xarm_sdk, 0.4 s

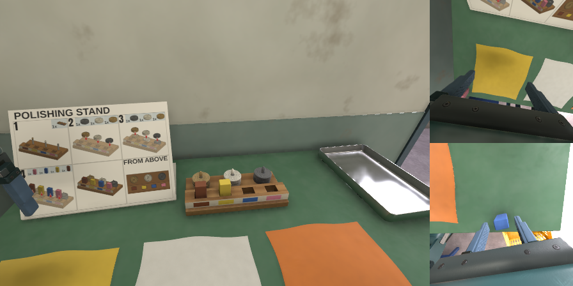R 180 -573 81, 20 4 -98, 20 -98 0, 55. L 368 333 209, -1 0 -100, 1 -100 0, 110. Base. Head -6 31. Camera 119 -9 467, 85 -9 -52, -10 -99 0
right.set_servo_cartesian([179.6, -572.7, 81.2, 180.0, -11.6, 11.4])
right.set_gripper_position(425)
left.set_servo_cartesian([368.2, 332.7, 209.3, 179.9, 0.3, 0.4])
left.set_gripper_position(850)
base.move(0.0, 0.0, 0.0)
head.move(-5.8, 31.5)

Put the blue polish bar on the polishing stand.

right.set_servo_cartesian([179.2, -572.5, 69.8, 179.9, -11.5, 11.4])
left.set_servo_cartesian([368.1, 332.5, 209.3, 179.9, 0.3, 0.4])
base.move(-0.2, 0.0, 0.0)
head.move(-5.7, 31.6)
